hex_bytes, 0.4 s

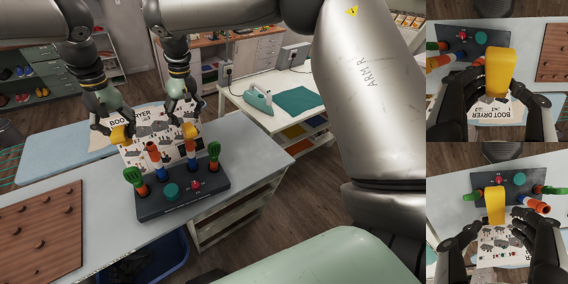R -93 366 461, 1 100 -7, -92 -2 -40, 54, tips 0 -37 145, 23 35 146, 0 35 146, -23 34 146. L -286 358 378, 3 100 -7, -92 0 -39, 32, tips 0 26 144, 23 -24 146, 0 -25 146, -23 -25 146. Base. Camera 1598, 0 73 68, 100 0 0

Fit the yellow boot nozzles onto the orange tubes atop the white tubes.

97E7176508137D57FE911800800800800800800800800800800800800809805802800800800DCC800800800800800800800800800800800800800800800
